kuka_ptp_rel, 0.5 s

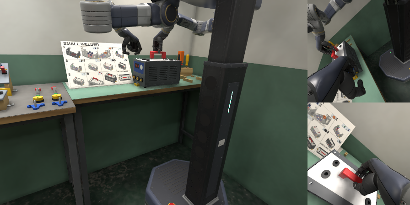R joints 18 90 -81 113 57 -98 87, 425 -8 1048, -2 0 -100, 100 4 -2, 16, tips 15 30 124, 22 61 125, 4 61 126, -13 60 122, -28 57 109. L joints 95 82 -80 119 121 -87 -64, 282 258 1031, 0 0 -100, 0 100 0, 16, tips 17 -25 106, 17 -69 107, 7 -43 74, -10 -41 66, -21 -39 60. Torso joints 599. Base. Camera -568 678 1104, 78 -53 -34, -55 -84 5

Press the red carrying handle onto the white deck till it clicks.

R: PTP_REL {A1 -0.44, A2 -0.20, A3 -0.58, A4 -0.58, A5 -0.30, A6 0.02, A7 -0.20}
R: GRIP(1.7)
R: SET_ring({ring_x 1.0, ring_y -1.3, ring_z -0.1})
L: GRIP(16.1)
